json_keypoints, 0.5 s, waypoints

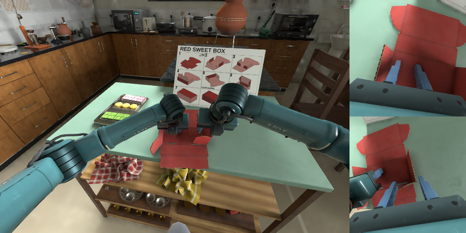R 517 -108 82, 47 6 -88, -3 -100 -8, 54. L 584 19 18, 49 0 -87, 1 -100 0, 36. Base. Camera 115 2 445, 80 2 -60, 2 -100 0
{"right": {"points": [460.0, -115.6, 187.3, 517.5, -71.4, 84.8, 515.5, -144.9, 78.6]}, "left": {"points": [525.8, 18.3, 122.9, 584.3, -9.1, 18.0, 583.8, 46.8, 17.9]}, "base": [0.0, 0.0, 0.000]}

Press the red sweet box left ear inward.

{"right": {"points": [567.1, -111.2, 197.7, 586.8, -73.7, 79.5, 585.7, -147.5, 79.0]}, "left": {"points": [524.5, 21.6, 167.1, 581.2, -3.7, 61.5, 581.4, 46.2, 61.4]}, "base": [0.1, 0.0, 0.000]}
